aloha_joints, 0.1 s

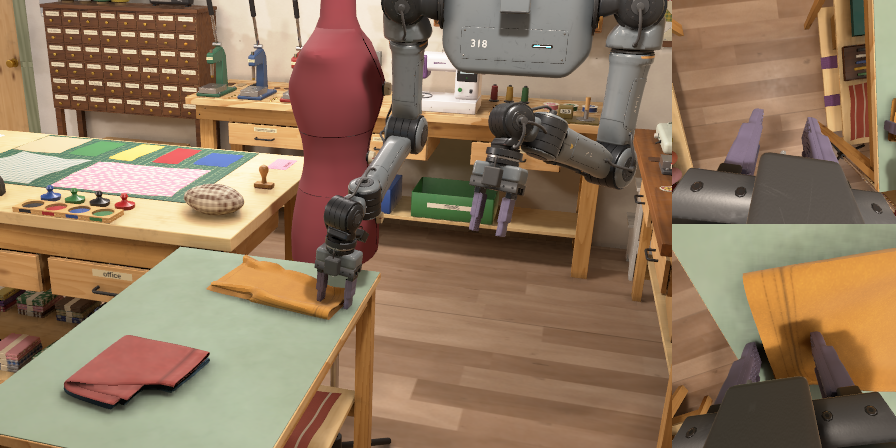R joints -18 1 6 96 14 -77 -13, 300 -331 19, -1 -10 -100, -11 -99 10, 56. L joints 1 0 -31 117 -27 -99 40, 403 9 269, 33 -10 -94, -29 -96 0, 44. Torso joints 753. Base. Camera 1841 147 795, -90 -28 -35, -30 95 1
[0.020, -0.003, -0.541, 2.040, -0.465, -1.736, 0.695, 0.47, -0.320, 0.010, 0.111, 1.670, 0.242, -1.348, -0.226, 0.60, 0.753, 0.000, 0.000, 0.000]

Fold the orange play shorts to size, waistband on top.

[0.020, -0.003, -0.541, 2.040, -0.465, -1.736, 0.695, 0.47, -0.319, 0.008, 0.113, 1.663, 0.240, -1.342, -0.227, 0.60, 0.753, 0.000, 0.000, 0.000]
